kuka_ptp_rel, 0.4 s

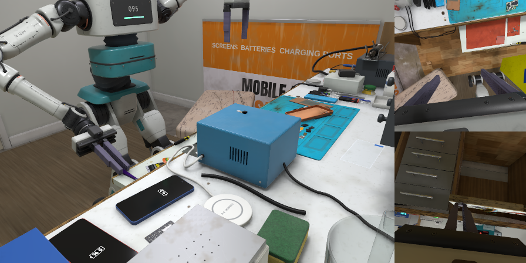R joints 19 72 -71 106 -50 -42 126, 500 -388 16, 93 -1 -37, 1 100 0, 13. L joints -38 130 47 99 120 -86 36, 445 307 309, 0 0 -100, 0 -100 0, 128. Torso joints 297. Camera 1118 -774 449, -58 69 -42, 77 63 -3

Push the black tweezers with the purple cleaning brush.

R: PTP_REL {A1 -2.34, A2 7.26, A3 0.16, A4 9.62, A5 1.21, A6 -3.65, A7 -0.39}
R: GRIP(0.0)
